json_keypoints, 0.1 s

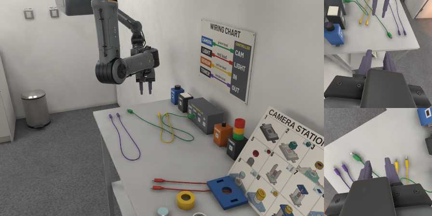R 273 -17 123, 9 22 -97, 94 -34 1, 33. L 336 215 181, -26 -78 -56, -95 32 0, 30. Base. Camera -268 -1335 685, 39 82 -42, 90 -44 -1
{"right": {"points": [261.3, -44.1, 239.4, 247.7, -8.2, 122.7, 297.3, -26.4, 123.3]}, "left": {"points": [367.2, 309.4, 248.6, 312.0, 223.3, 181.0, 359.3, 207.4, 181.0]}, "base": [0.0, 0.0, 0.000]}

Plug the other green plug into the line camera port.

{"right": {"points": [221.8, -20.4, 232.0, 195.5, 6.0, 114.9, 248.3, 7.3, 115.2]}, "left": {"points": [367.0, 309.2, 248.7, 311.8, 223.3, 181.0, 359.0, 207.4, 181.0]}}
